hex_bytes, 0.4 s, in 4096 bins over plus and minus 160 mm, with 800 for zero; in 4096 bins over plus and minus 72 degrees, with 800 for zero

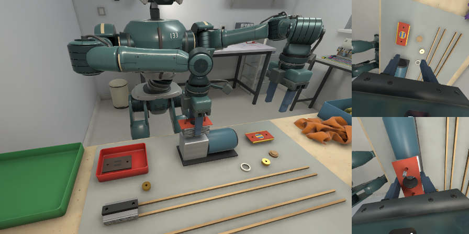R 63 333 442, 1 100 1, 23 1 -97, 49. L 324 266 474, 0 100 0, 24 0 -97, 54. Base. Camera 1279, 0 56 83, 100 0 0

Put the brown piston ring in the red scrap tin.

8127F2568800800800B10800800800800800800814800800800
